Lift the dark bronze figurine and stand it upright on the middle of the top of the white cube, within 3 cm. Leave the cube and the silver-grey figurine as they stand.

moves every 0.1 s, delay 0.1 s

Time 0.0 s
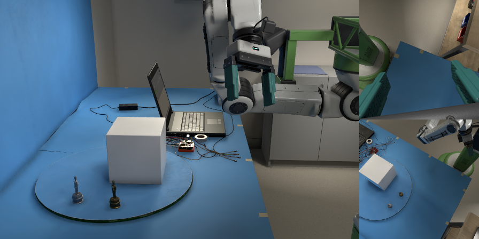C520 R541563450501584445413474458094e545582528

hold
R496505505499503500500e499503512
R490512513497507500500
R482521522496511500500
R477527528495515500500
R473530532494518500500e504531545
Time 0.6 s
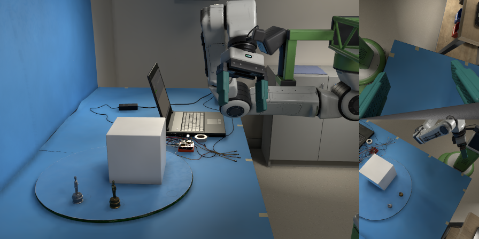C520 R536570457494581442409472470094e544587536

R472531534493518500500e509526556
R471532535493518500500e514520561
R470531536493518499500
R470532535494518499500
R469531534494518500500
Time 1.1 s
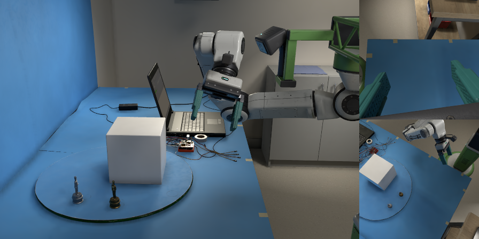C520 R520586475475574438404471505094e550602563

R469531535494519500500
R468532535493519500500e522538522
R468532534493518500500e522537517
R468531534494519500500e522534514
R468531534494519500500
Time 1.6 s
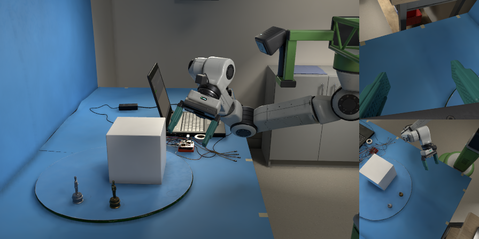C520 R504603493454567441412474540094e561621576

R467531534494519500500
R466532534494518500500
R466532532494518500500
R466533531493519500500e517526497
R466533531493519500500e515525494
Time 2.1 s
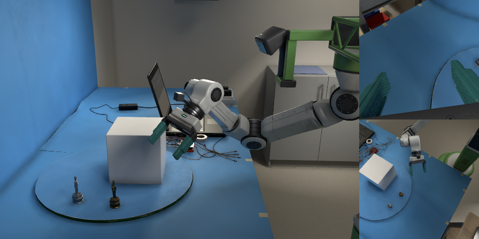C520 R486620511436561452430481569094e572635580

R466534530494519500500
R465535528494519500500
R464536525494519500500
R464537522494519501500
R466536518494518501500
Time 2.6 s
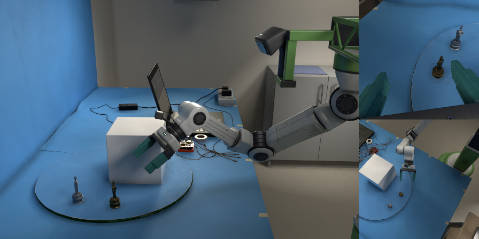C520 R468639526423556470458491590094e577646577

R468535514494517500500
R473530509495515500500
R479525503496511500500
R487516500497507501500
R494506499
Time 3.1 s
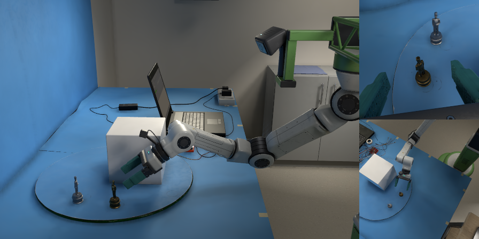C520 R454655531417554485482499598094e576649569

R499501500500501500500
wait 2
R500499499
hold
R500498499
hold
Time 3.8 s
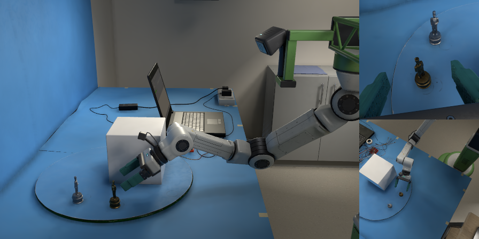C520 R453656531417554486484500599094e576649568

hold
hold
R494509499500500500460
R488518499500501500460
R482521497500501500460
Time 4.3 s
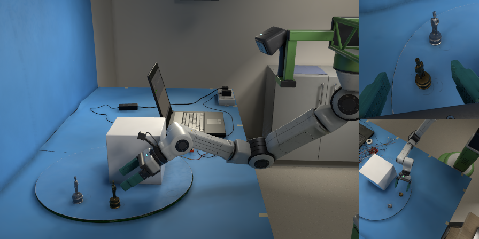C520 R452657531417554486484500599094e575649568

R480519496
R480516496500500501460
R483513497500500501468
R487509498500500500500
R490506499
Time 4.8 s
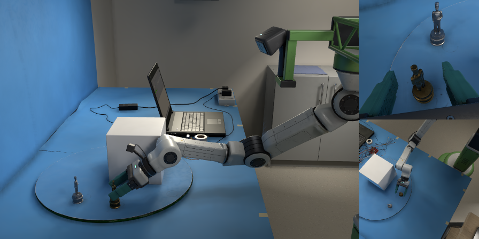C520 R442667529417554487484500599065e570645563

R494503499
hold
hold
R501500500500500500460
R501500500500500500460
R500500500500500500460
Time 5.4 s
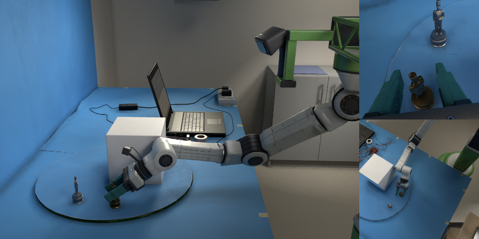C520 R440668529417554487484500599051e568643562

hold
R500499500500500500460
R500499500500500500461
hold
hold
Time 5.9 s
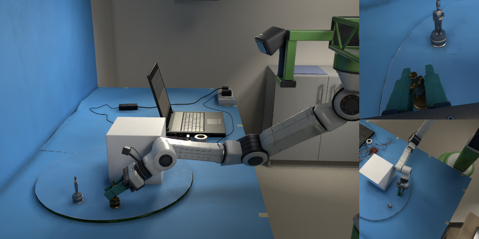C520 R439668529417554487484500599018e568643562

hold
hold
hold
hold
R501492500500500500507
R501482500500499500500
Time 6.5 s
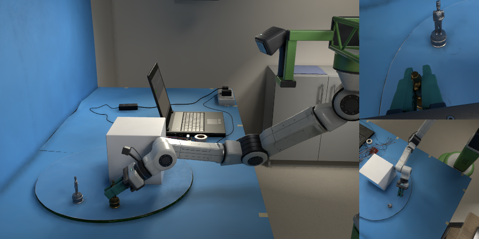C520 R439668529417554487484500599014e568643562

R500470500
R500466500e495492503
R501467500e495492502
R500472500
R500483501
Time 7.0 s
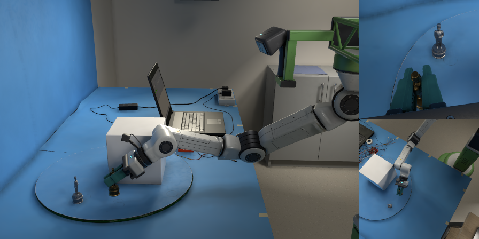C520 R440655529417554486483500599014e566640564

hold
hold
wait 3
R500500500
hold
hold
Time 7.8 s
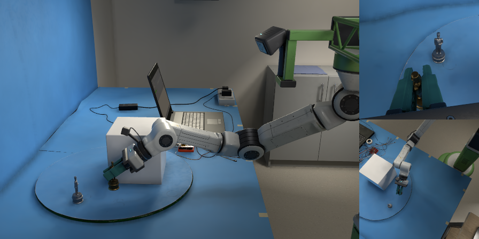C520 R440651529417554486483500599014e565638564

hold
R502486505500502500500
R503471512500504500500
R504457519500505500500
R505453523500505500500
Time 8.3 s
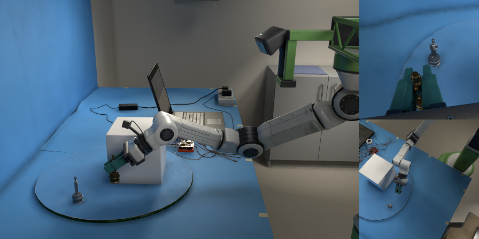C520 R441644533416554489487500599014e565637566

R507451528500506500500
R507453532500507500500
R508456536500507500500e498484514
R509459540500506500500
R511465544500506500500
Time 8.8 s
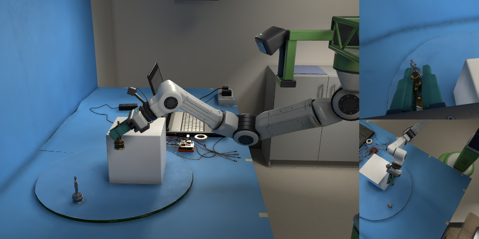C520 R444620549416554498498500600014e563628574

R511469548500506500500
R512477551500506500500
R513483553500507500500
R513493552500507500500e513501518
R511501548500505500500e514505515
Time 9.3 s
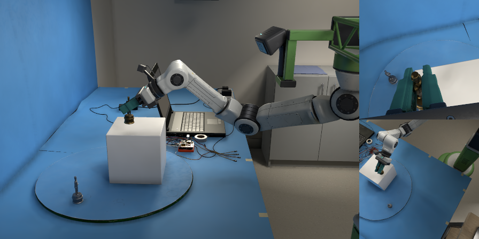C520 R451607575416554508510500600014e567622585

R509510541500503500500e514509512
R508515533
R506520520
R503519511
R501517504
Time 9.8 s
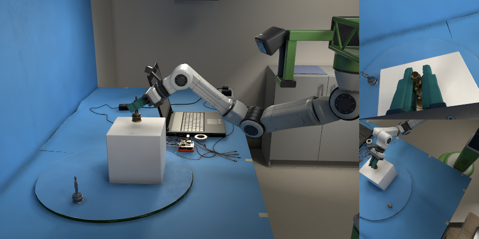C520 R455614592417554511513500599014e574626591

R501511502
R501506500
hold
hold
R500502500500500500536
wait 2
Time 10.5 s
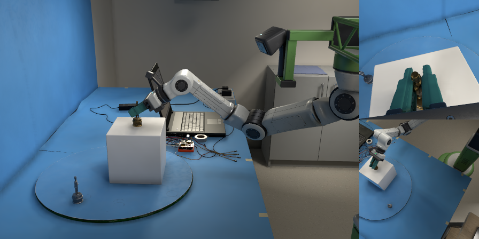C520 R455618593416553511514500599014e576630591

hold
hold
hold
hold
hold
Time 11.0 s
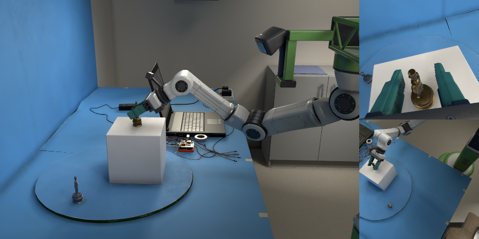C520 R455619593416554511514500599050e576630591

R505496499500500499540
R514490498500500499540
R525482497500500499540
R535475495500501499540
R540470494500500498540
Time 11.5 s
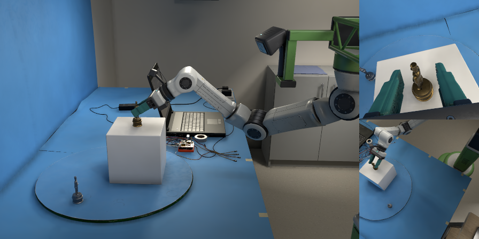C520 R461615592417554512514500599054e578630593

R541468494e508495511
R536469495499500498500e505493509
R529474495
R520482498
R509492499500500499500
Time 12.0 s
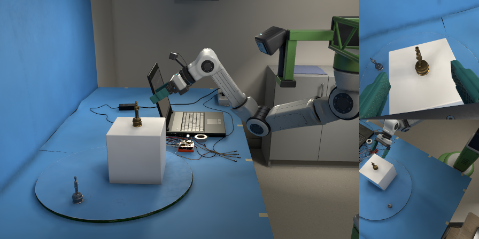C520 R480600589418556511514500599094e582628598

R502497499
hold
hold
hold
hold
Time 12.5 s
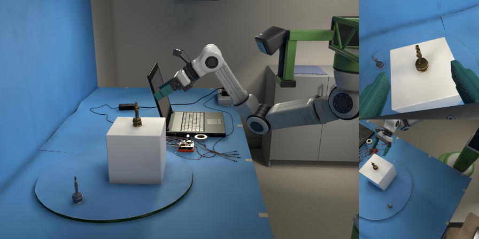C520 R482597589419557511514500599094e582626599

hold
hold
hold
hold
hold
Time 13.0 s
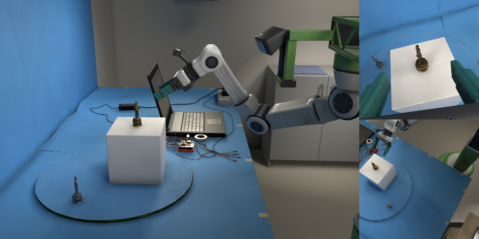C520 R482597589419557511514500599094e582626599

done
